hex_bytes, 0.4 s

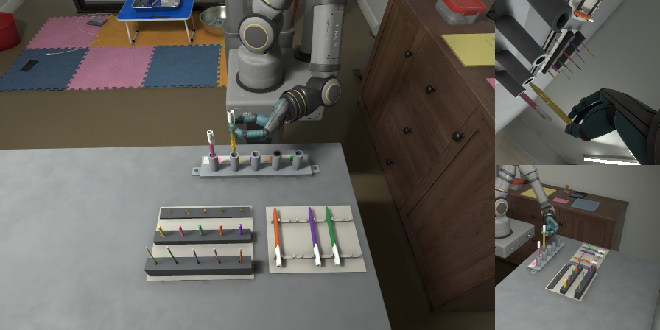R -35 442 453, -100 0 7, -7 -1 -100, 7, tips 13 29 105, 20 48 105, 6 48 105. Base. Camera 602, -1 79 62, 100 2 0

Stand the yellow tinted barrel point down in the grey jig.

9C5802805800813808FFF800800800800800800800800800800800800
